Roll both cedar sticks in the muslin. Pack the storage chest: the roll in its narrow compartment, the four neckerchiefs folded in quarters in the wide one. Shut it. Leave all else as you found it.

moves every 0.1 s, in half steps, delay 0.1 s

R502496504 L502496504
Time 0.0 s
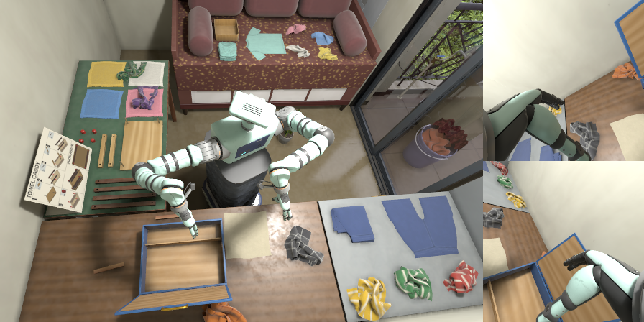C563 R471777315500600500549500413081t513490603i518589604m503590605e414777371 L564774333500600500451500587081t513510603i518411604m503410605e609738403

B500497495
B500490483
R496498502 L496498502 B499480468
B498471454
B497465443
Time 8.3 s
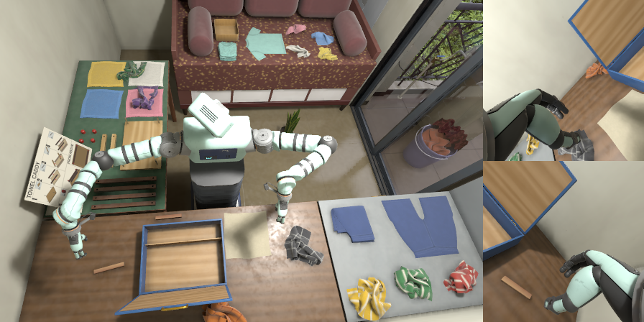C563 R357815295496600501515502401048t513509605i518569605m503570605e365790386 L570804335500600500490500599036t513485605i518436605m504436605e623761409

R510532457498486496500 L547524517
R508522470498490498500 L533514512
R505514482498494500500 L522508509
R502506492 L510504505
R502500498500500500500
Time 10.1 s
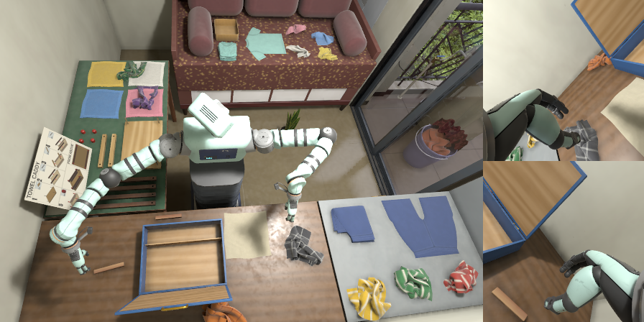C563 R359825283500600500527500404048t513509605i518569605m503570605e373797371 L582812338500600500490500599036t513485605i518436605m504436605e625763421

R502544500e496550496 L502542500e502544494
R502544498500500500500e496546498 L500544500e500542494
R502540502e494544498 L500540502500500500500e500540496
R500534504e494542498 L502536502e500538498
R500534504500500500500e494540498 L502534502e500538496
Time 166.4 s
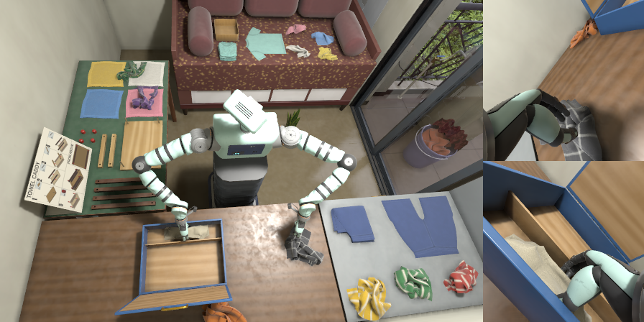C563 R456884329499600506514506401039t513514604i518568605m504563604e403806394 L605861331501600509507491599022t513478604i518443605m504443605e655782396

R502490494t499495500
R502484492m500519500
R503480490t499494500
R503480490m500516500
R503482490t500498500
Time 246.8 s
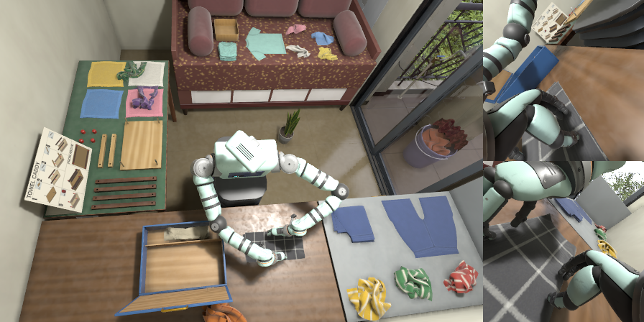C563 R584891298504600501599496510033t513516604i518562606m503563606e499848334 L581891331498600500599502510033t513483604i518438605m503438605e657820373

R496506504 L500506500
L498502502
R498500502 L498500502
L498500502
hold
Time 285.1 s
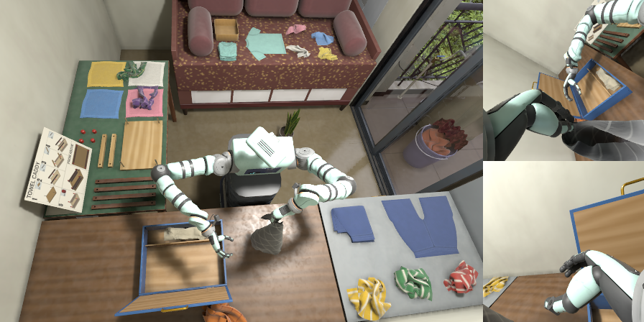C563 R515816299586550493492500400050t513509604i518570605m503571605e429799380 L561777321502598482593505535000t512467605i520458605m504456606e641770361

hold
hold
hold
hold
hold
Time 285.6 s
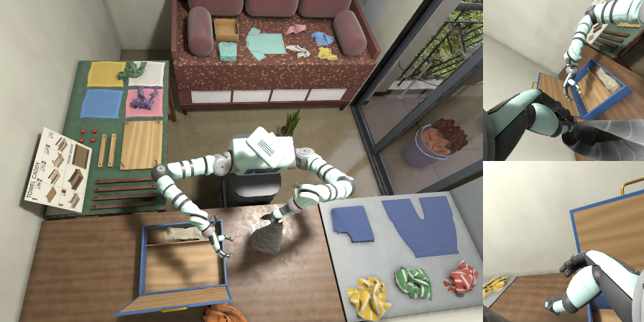C563 R515816299586550493492500400050t513509604i518570605m503571605e429799380 L561777321502598482593505535000t512467605i520458605m504456606e641770361

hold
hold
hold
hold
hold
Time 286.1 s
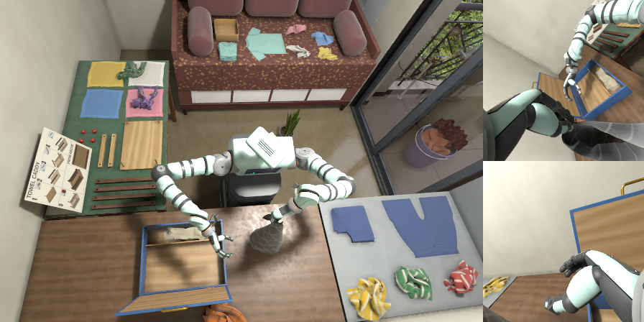C563 R515816299586550493492500400050t513509604i518570605m503571605e429799380 L561777321502598482593505535000t512467605i520458605m504456606e641770361

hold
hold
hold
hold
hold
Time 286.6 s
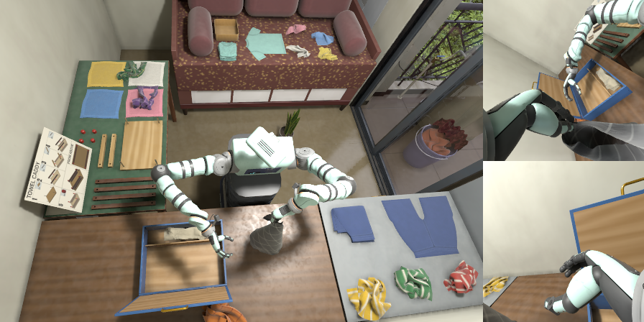C563 R515816299586550493492500400050t513509604i518570605m503571605e429799380 L561777321502598482593505535000t512467605i520458605m504456606e641770361

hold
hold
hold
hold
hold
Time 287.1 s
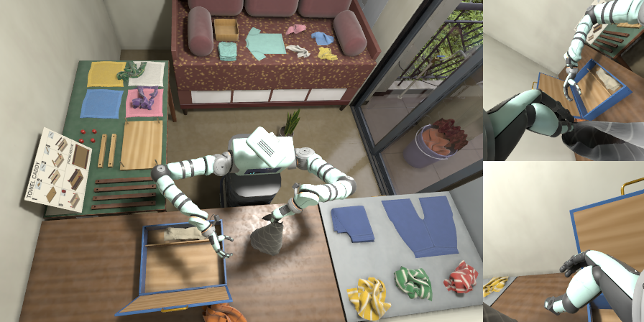C563 R515816299586550493492500400050t513509604i518570605m503571605e429799380 L561777321502598482593505535000t512467605i520458605m504456606e641770361

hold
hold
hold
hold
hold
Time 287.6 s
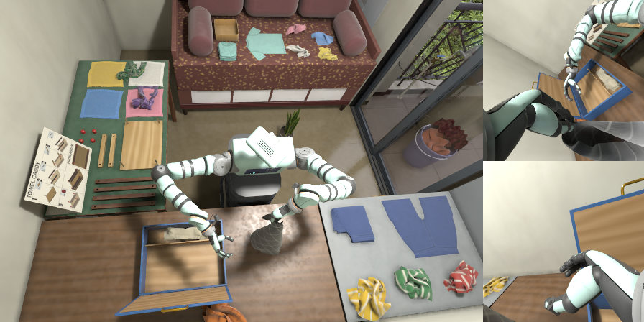C563 R515816299586550493492500400050t513509604i518570605m503571605e429799380 L561777321502598482593505535000t512467605i520458605m504456606e641770361

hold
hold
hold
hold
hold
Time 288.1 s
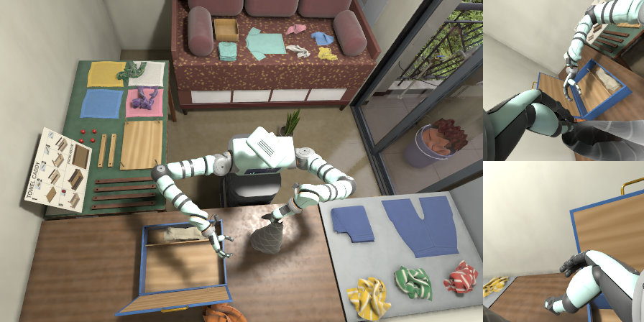C563 R515816299586550493492500400050t513509604i518570605m503571605e429799380 L561777321502598482593505535000t512467605i520458605m504456606e641770361

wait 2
R516502507t500504500i500496500m500495500 L510496499
R531508514500500498500 L520496495
R547514521500500496500t500503500i500499500m501500500 L531498490
R561518525500500496500t500508500i499496500m500499500 L539498486
R565518528500500496500t500502500i500498500m500499500 L541496484
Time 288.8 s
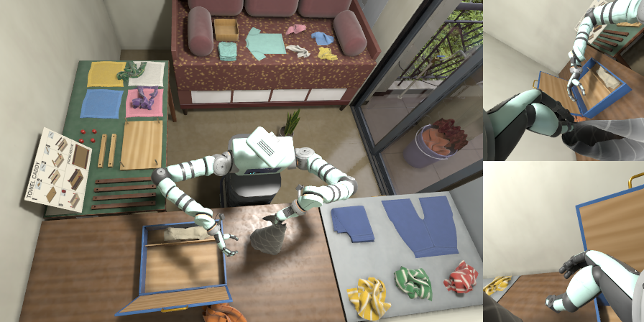C563 R522819302587548493492500400043t513512604i518567605m503568605e429802377 L565778319501598483593505535000t512467605i520458605m504456606e643771361

R565518528500500494500t500507499i500494499m500495499 L541496484
R565520528498500494500t500497500i500501500m500498500 L539496486
R565520528498500496500 L539496486
R565518528500500496500 L539498486500500498500
R565518528500500494500i500501500 L539498486
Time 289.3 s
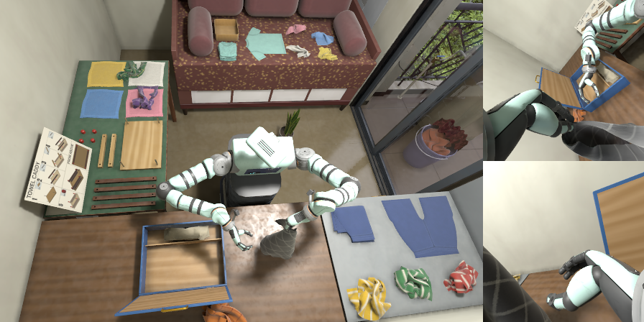C563 R542826309590544493492500400040t513513604i518566605m503565605e436817361 L577777314502598483593505535000t512467605i520458605m504456606e649774362

R565520528498500494500 L539496486
R565520528498500496500 L539496484
R565520528500500496500 L539498484
R563520527500500496500 L539498486e512506505
R563518527500500494500 L539496486e512506507
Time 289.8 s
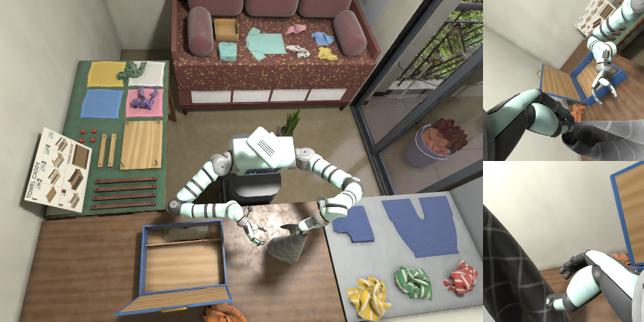C563 R560832316592539493492500400041t513513604i518566605m503565605e450833348 L588778309502598483593504535000t512467605i520458605m504456606e653776363

R564518530498500494500e576582474 L539496486e508506500
R565520528498500496500e585602487 L539498486e506508498
R561520525500500496500e586598499 L537496486e506508498
R551516523500500496500e574580508 L531496488e502506498
R539512518e554552509 L523496491
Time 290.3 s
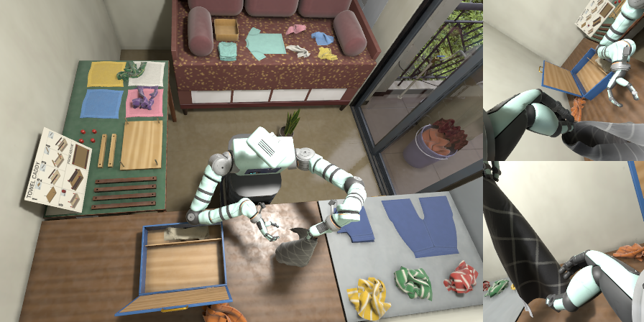C563 R575837322593536493492500400041t513513604i518566605m503565605e468853344 L597777304502598483593504535000t512467605i520458605m504456606e655777364

R527508514498500498500e536532508 L514496495
R496498500500500500500 L490498503
L484496507
hold
hold
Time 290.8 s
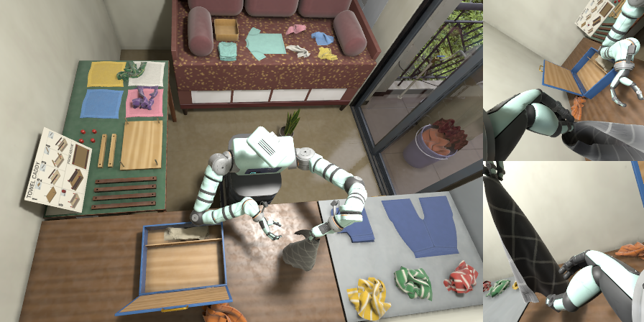C563 R577838323593535492492500400041t513513604i518566605m503565605e473857345 L599777304502598483593504535000t512467605i520458605m504456606e655778364

R498498500
hold
hold
hold
hold
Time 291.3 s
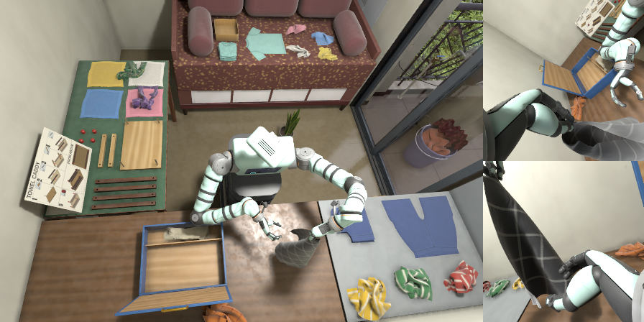C563 R577838323593535492492500400041t513513604i518566605m503565605e473857345 L599777304502598483593504535000t512467605i520458605m504456606e655778364

hold
hold
hold
hold
hold
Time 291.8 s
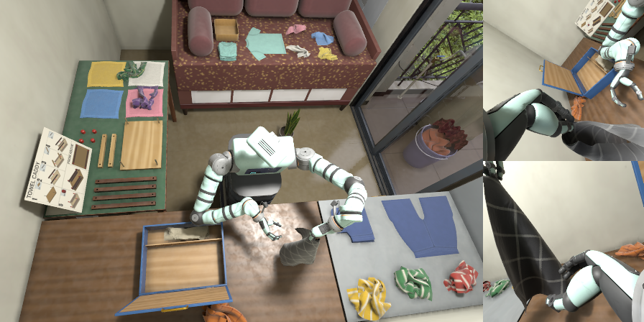C563 R577838323593535492492500400041t513513604i518566605m503565605e473857345 L599777304502598483593504535000t512467605i520458605m504456606e655778364

hold
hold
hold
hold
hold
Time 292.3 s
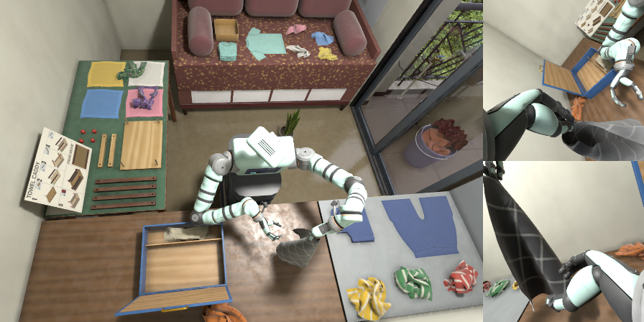C563 R577838323593535492492500400041t513513604i518566605m503565605e473857345 L599777304502598483593504535000t512467605i520458605m504456606e655778364

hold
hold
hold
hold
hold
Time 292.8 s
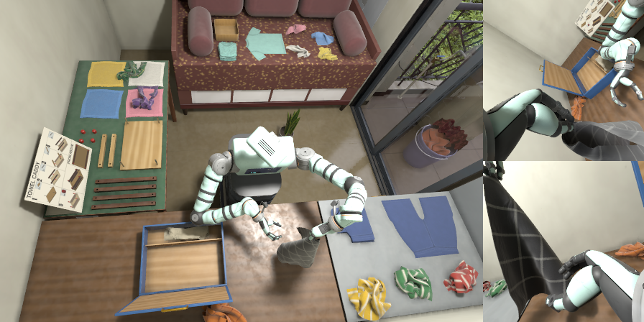C563 R577838323593535492492500400041t513513604i518566605m503565605e473857345 L599777304502598483593504535000t512467605i520458605m504456606e655778364

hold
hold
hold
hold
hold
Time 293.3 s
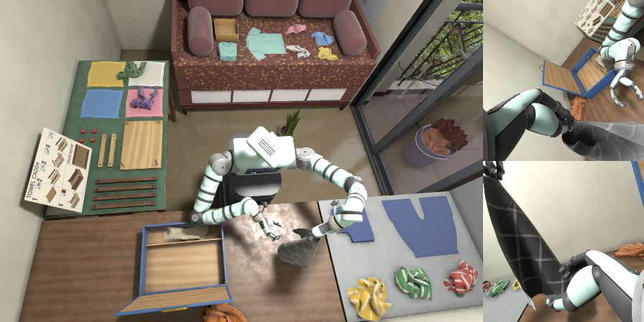C563 R577838323593535492492500400041t513513604i518566605m503565605e473857345 L599777304502598483593504535000t512467605i520458605m504456606e655778364

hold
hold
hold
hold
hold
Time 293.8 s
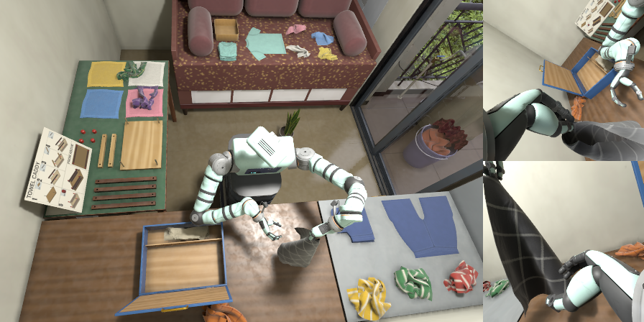C563 R577838323593535492492500400041t513513604i518566605m503565605e473857345 L599777304502598483593504535000t512467605i520458605m504456606e655778364

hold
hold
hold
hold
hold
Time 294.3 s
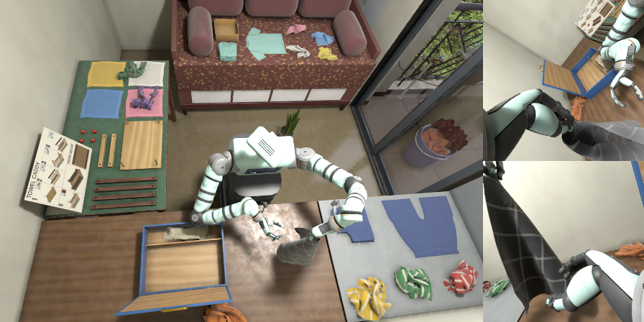C563 R577838323593535492492500400041t513513604i518566605m503565605e473857345 L599777304502598483593504535000t512467605i520458605m504456606e655778364

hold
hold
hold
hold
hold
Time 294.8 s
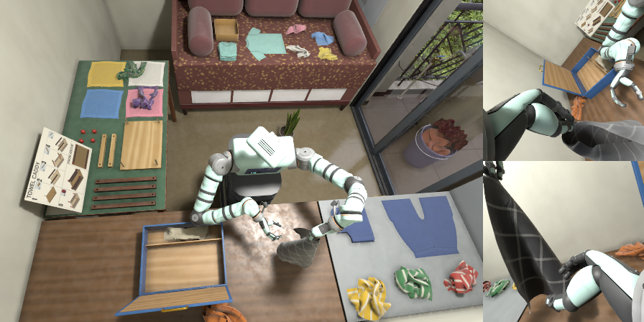C563 R577838323593535492492500400041t513513604i518566605m503565605e473857345 L599777304502598483593504535000t512467605i520458605m504456606e655778364

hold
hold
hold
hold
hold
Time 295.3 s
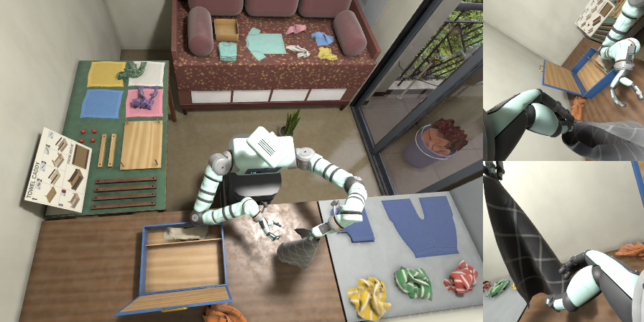C563 R577838323593535492492500400041t513513604i518566605m503565605e473857345 L599777304502598483593504535000t512467605i520458605m504456606e655778364

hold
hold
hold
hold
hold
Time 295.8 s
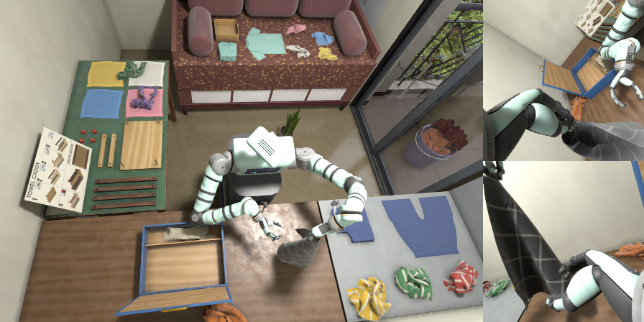C563 R577838323593535492492500400041t513513604i518566605m503565605e473857345 L599777304502598483593504535000t512467605i520458605m504456606e655777364

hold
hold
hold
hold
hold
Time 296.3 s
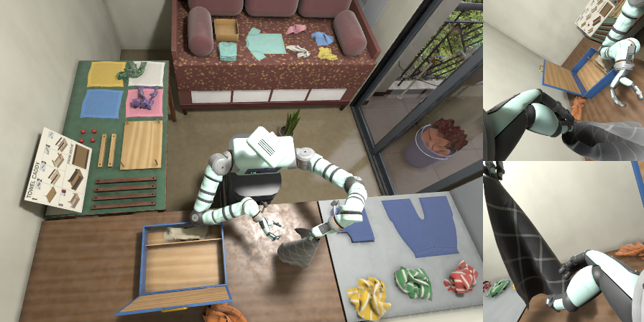C563 R577838323593535492492500400041t513513604i518566605m503565605e473857345 L599777304502598483593504535000t512467605i520458605m504456606e655778364

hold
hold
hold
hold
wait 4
Re488476491
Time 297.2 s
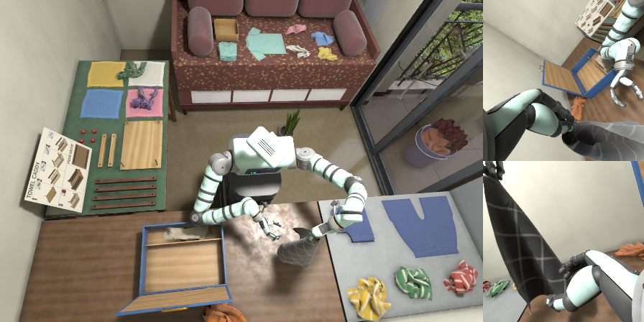C563 R577838323593535492492500400041t513513604i518566605m503565605e473857345 L599777304502598483593504535000t512467605i520458605m504456606e655778364

Re479450481
Re477440479
Re485458485
hold
hold
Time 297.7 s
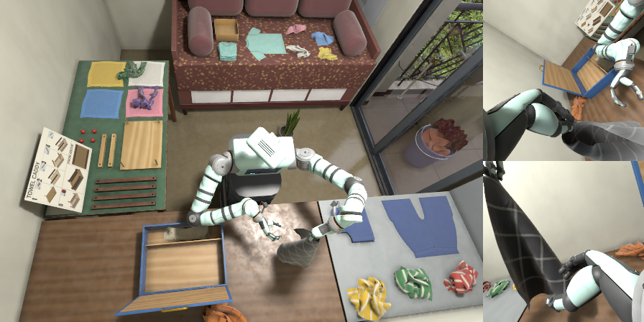C563 R577838323593535492492500400041t513513604i518566605m503565605e470847341 L598777304502598483593504535000t512467605i520458605m504456606e655777364

hold
hold
hold
hold
hold
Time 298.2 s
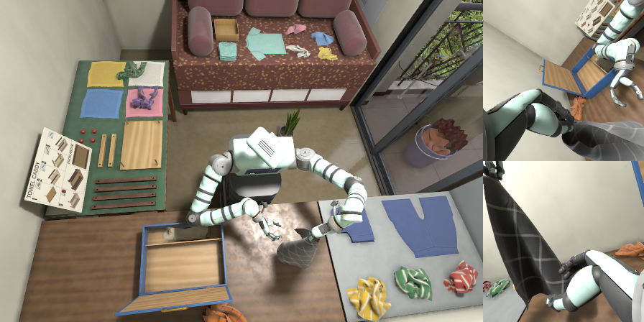C563 R577838323593535492492500400041t513513604i518566605m503565605e469847341 L598777304502598483593504535000t512467605i520458605m504456606e655777364

hold
hold
hold
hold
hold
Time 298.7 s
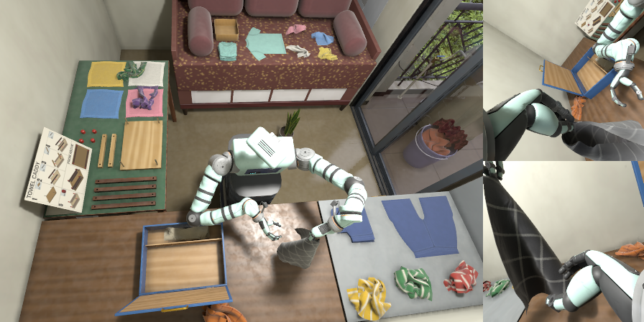C563 R577838323593535492492500400041t513513604i518566605m503565605e469847341 L598777304502598483593504535000t512467605i520458605m504456606e655777364

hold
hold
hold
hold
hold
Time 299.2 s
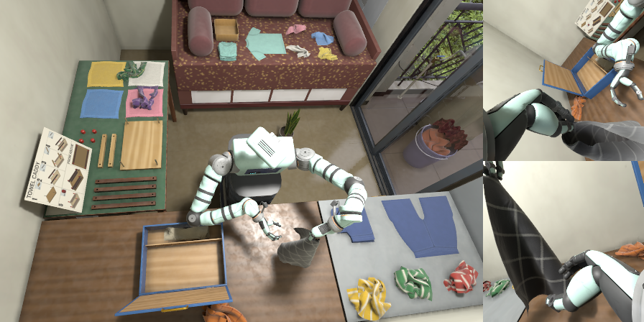C563 R577838323593535492492500400041t513513604i518566605m503565605e469847341 L598777304502598483593504535000t512467605i520458605m504456606e655777364

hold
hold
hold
R508496504500500506500
R516494507501500514500e531494486
